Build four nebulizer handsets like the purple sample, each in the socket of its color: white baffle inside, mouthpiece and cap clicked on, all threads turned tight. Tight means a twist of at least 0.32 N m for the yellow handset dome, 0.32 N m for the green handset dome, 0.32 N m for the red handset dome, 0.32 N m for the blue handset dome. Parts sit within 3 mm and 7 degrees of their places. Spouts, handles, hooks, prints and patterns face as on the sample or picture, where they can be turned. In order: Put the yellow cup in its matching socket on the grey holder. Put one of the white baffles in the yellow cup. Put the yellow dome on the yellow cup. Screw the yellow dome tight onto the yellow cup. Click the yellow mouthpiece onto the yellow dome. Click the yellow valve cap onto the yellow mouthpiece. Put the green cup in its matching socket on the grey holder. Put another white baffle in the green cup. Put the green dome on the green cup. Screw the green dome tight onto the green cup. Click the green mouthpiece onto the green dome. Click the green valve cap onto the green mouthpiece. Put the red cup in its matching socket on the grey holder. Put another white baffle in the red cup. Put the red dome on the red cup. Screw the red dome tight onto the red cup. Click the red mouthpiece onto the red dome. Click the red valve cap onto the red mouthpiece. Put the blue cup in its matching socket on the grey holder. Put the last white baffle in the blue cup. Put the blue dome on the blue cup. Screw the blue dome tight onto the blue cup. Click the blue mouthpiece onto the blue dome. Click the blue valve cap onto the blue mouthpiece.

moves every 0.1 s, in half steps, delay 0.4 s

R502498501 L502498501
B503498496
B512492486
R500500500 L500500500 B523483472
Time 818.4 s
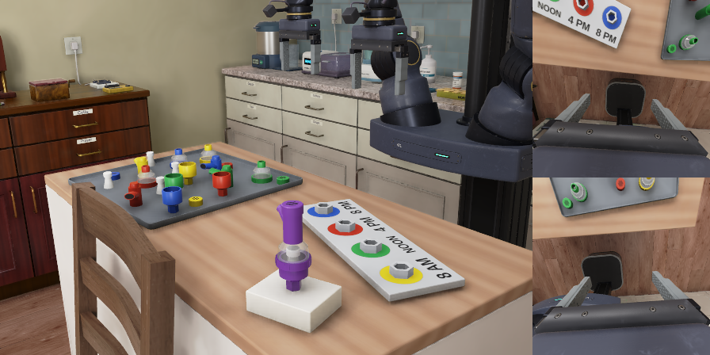C517 R515550627500600500441500580110e565467683 L552551548500600500440500580110e627469552

B533475459
B541468449
B545465443
B547463441
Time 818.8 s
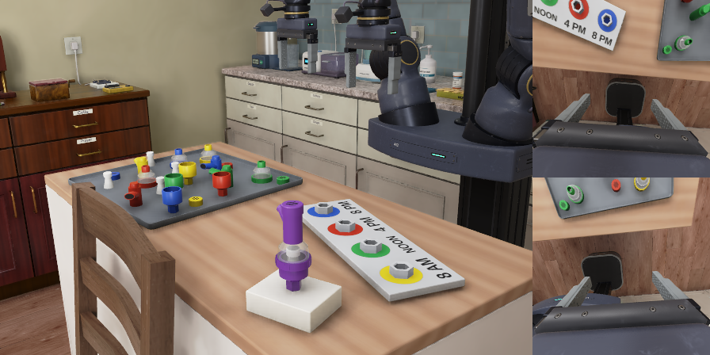C517 R510549631500600500444500583110e561467685 L543550551500600500444500583110e617469552

B546464442
B543466445
B537471452
B528478464
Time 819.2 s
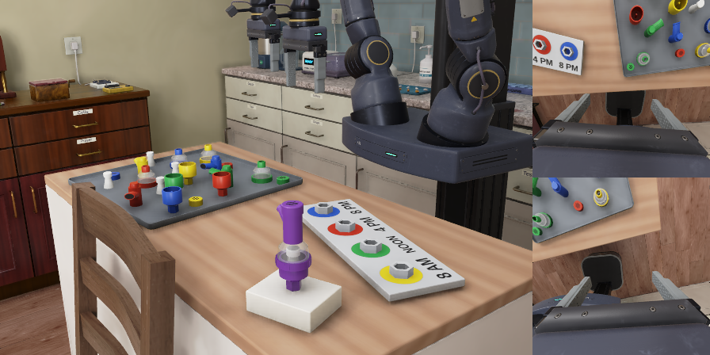C517 R487550652500600500459500591110e547468697 L505551568500600500459500591110e580469556

B519486476
hold
hold
hold
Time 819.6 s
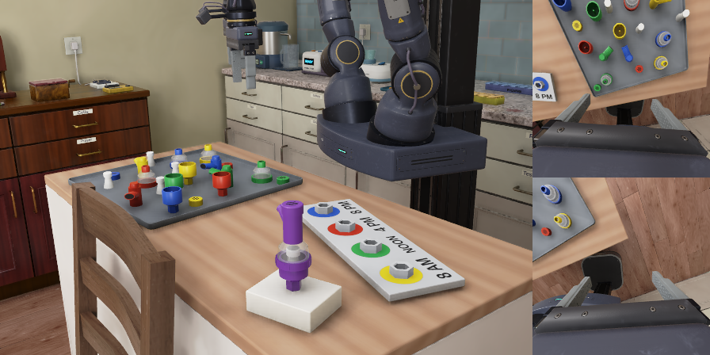C517 R470550674500600500472500596110e537467709 L477551588501600500472501596110e549469565

hold
hold
hold
hold
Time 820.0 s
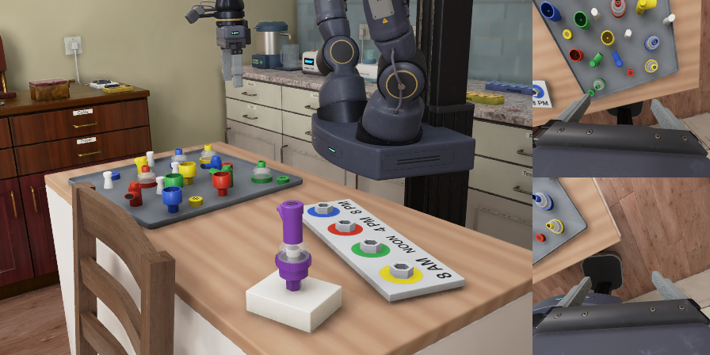C517 R470549676500600500474500597110e536467711 L475550589500600500474500596110e546469566

hold
E508502
E532506
E565512
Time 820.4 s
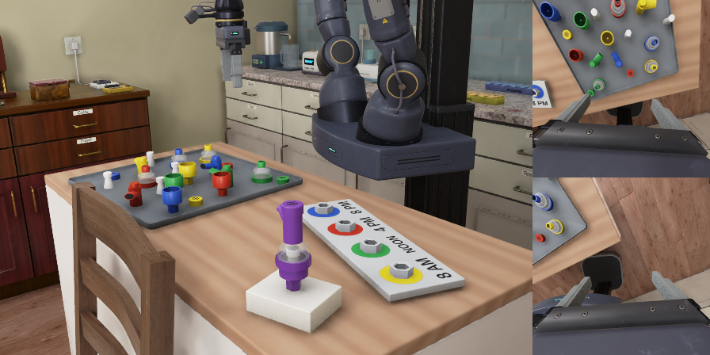C517 R469550676500600500474500597110e536467711 L474551589500600500474500597110e545469566

E594518
E610521
E607521
E584516
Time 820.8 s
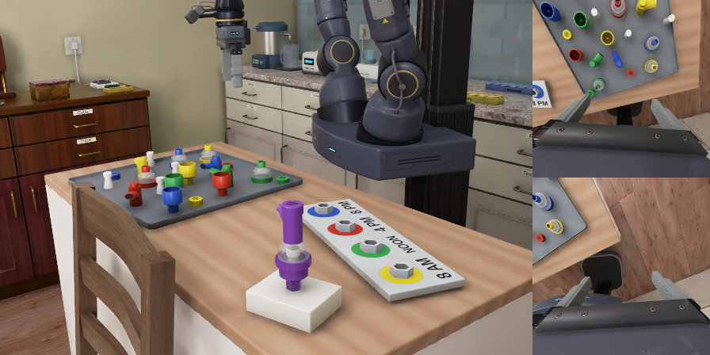C517 R469550676500600500474500597110e536467711 L474551589500600500474500597110e545469566

E551510
hold
hold
hold
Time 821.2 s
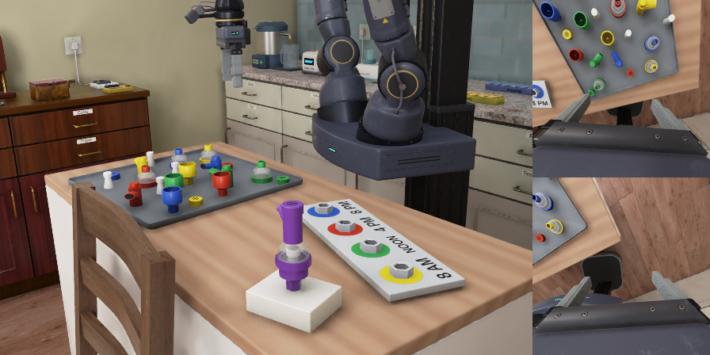C517 R469550676500600500474500597110e536467711 L474551589500600500474500597110e545469566

hold
hold
hold
R503498520 L490500490500500500460
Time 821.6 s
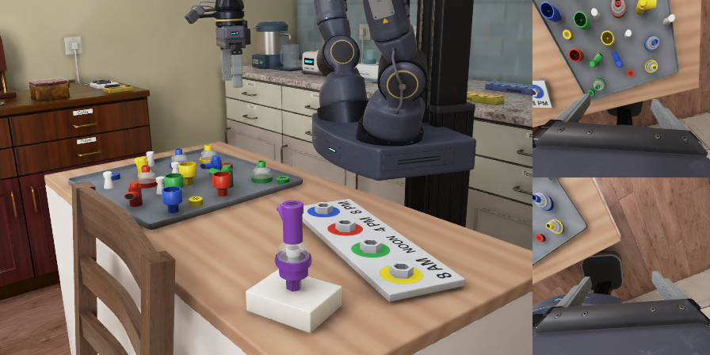C517 R469550676500600500474500597110e536467710 L474551589500600500474500597110e545469566

R505498541 L476506478500500500460
R506500548 L458524464500500500460
R505500544 L445546453500500500460
R503498528 L438562447500500500464
R503498510 L439568448
L443570453500500503500
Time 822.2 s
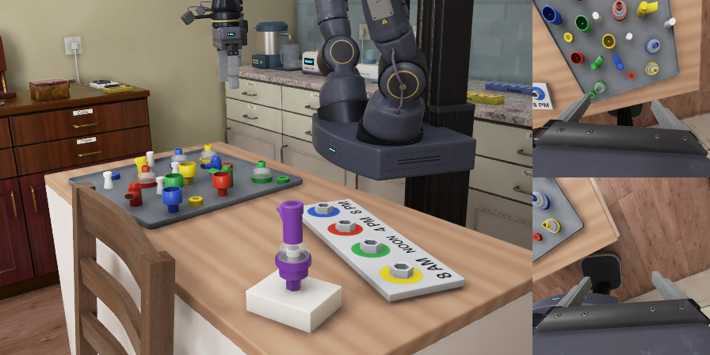C517 R470549682500600500474500597110e539467711 L470552586501600500474500597099e541471565

L447576455
L459574465
L472568476
L486552488
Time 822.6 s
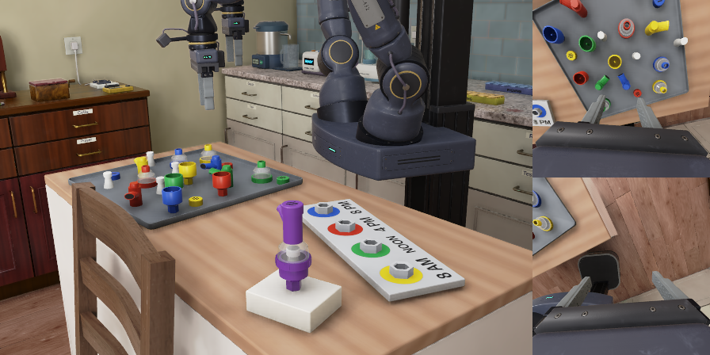C517 R470550687500600500474500597110e541467711 L457566575501600500474500596055e527480564

L495538494
L502518499
hold
hold
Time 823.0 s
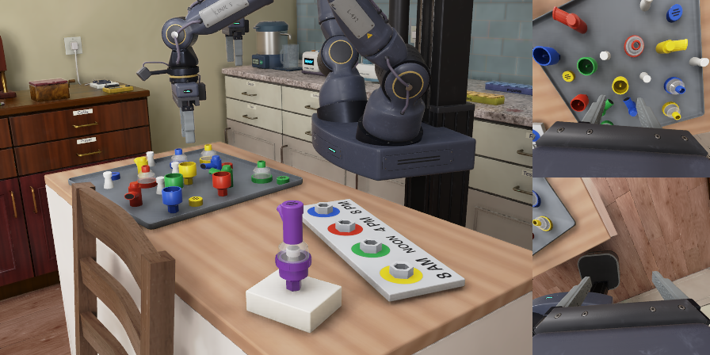C517 R470550687500600500474500597110e541467711 L448582568501600500474500596055e517488562

hold
hold
hold
hold
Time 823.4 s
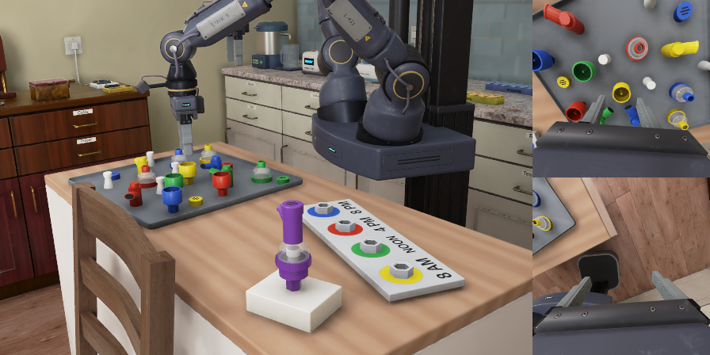C517 R470550687500600500474500597110e541467711 L448585568500600500474500597055e516489562

R504498499 L504496499
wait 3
L499520498
L497542500
L497550500
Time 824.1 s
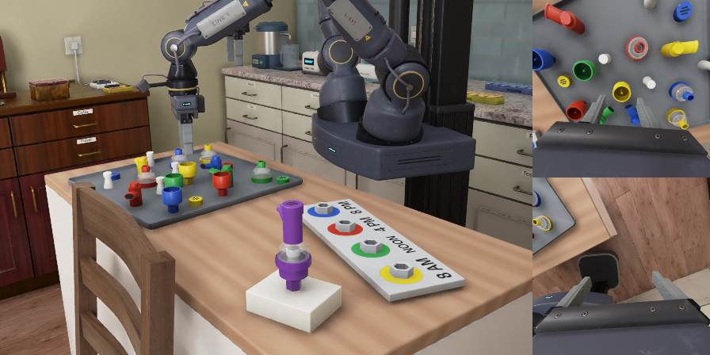C517 R470549686500600500474500597110e541467711 L448585568500600500474500597055e517488562

L500546500
L503534500
L503520500
hold
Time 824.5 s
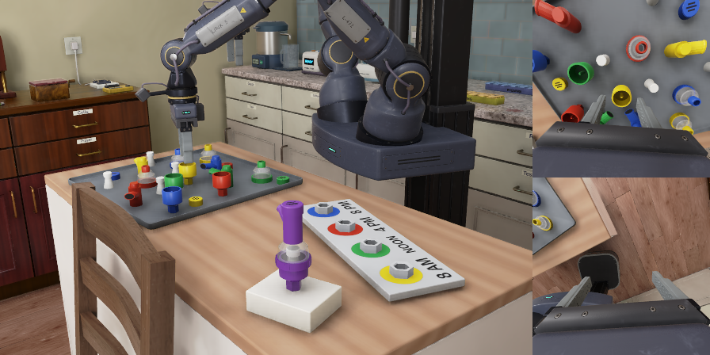C517 R470549686500600500474500597110e541467711 L447592568500600500474500597055e513492562

hold
hold
L503498500501500502481
hold
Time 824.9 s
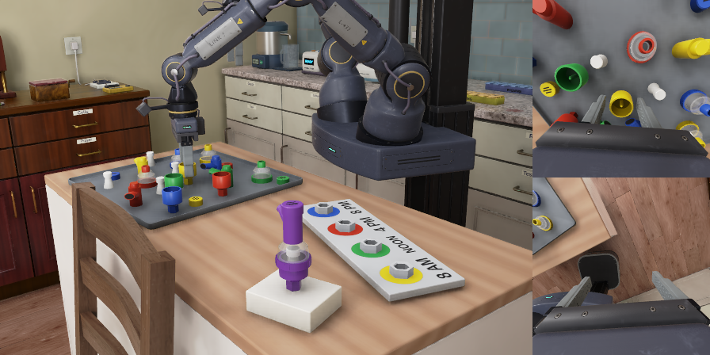C517 R470549686500600500474500597110e541467711 L447598568500600500474500597055e511494562

L502500499500500500500
hold
hold
hold
hold
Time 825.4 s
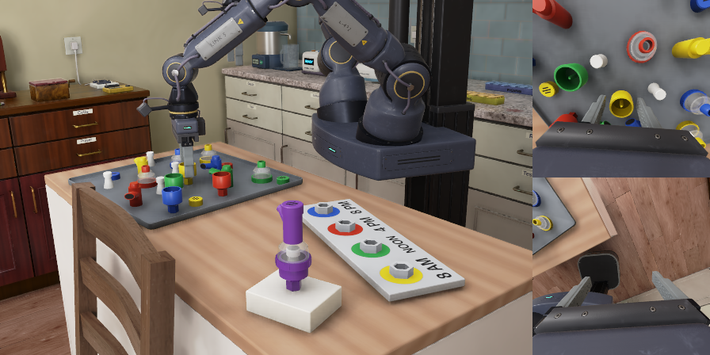C517 R470549686500600500474500597110e541467711 L447598568500600500474500597055e512494562

hold
L503480498
L508460491
L524446472
L542444449
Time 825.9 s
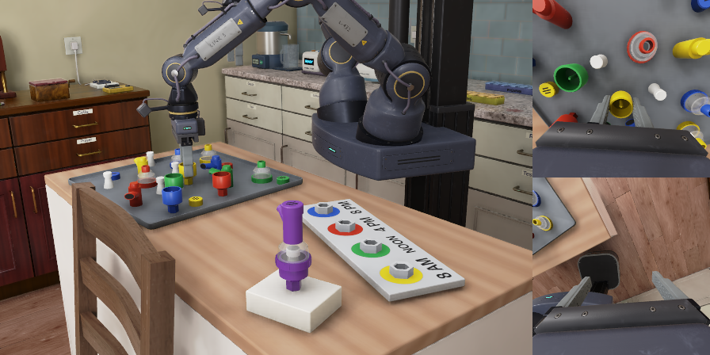C517 R470549686500600500474500597110e541467711 L447598568500600500474500597038e511494562

L555452429
R502498499 L563466423
L566476418
L564482418
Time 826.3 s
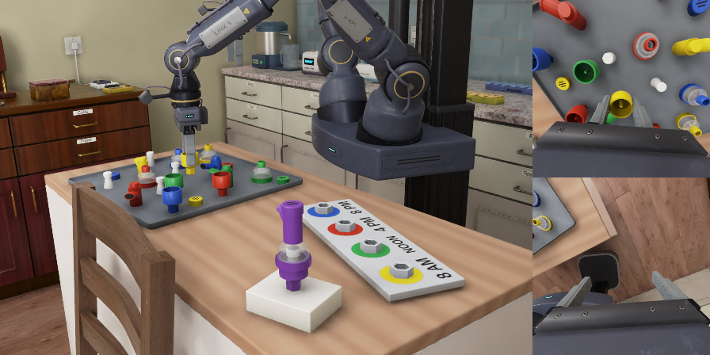C517 R470549687500600500474500597110e541467711 L452588562500600500474500597038e519487559

L565484417
L565486417
L567490415
L565492419
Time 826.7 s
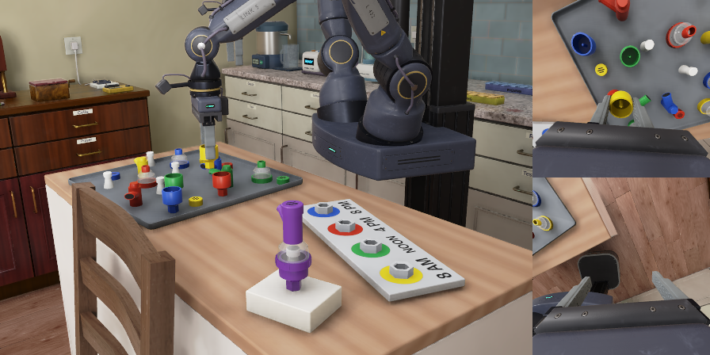C517 R470549686500600500474500597110e541467711 L466582544500600500474500597038e532481551

L566492418
L565492417
L565494419
L565496419
